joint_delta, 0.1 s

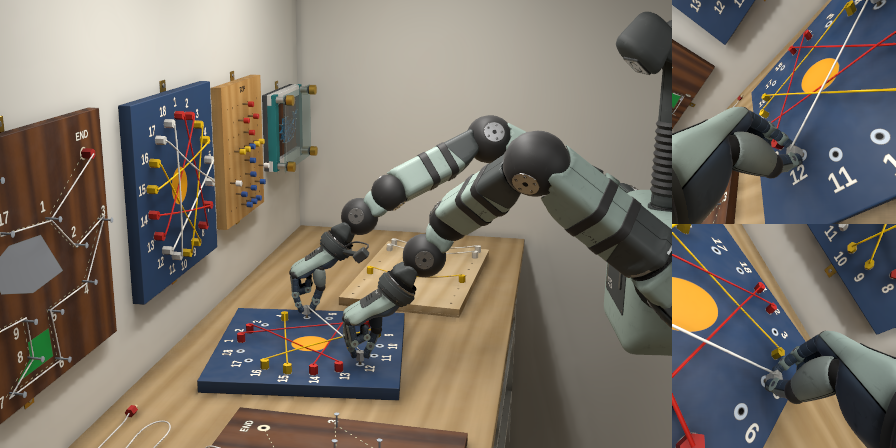R joints 123 9 29 72 21 -12 -22, 676 -122 866, 4 4 -100, 99 17 4, 1, tips 12 29 105, 14 49 106, 6 37 53, -8 36 47. L joints 134 6 41 103 46 4 11, 556 81 866, 3 -3 -100, -99 -16 -3, 1, tips 12 -31 105, 14 -51 106, 6 -38 52, -9 -36 47. Torso joints 601. Base. Camera 453 1466 1482, 10 -96 -27, -99 -10 -1

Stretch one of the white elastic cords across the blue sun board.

R495499499497499501499499t502517494i502485494m500500500r500500500 L496499499498499502500499t502484494i502516494m500500500r500500500 B500500500
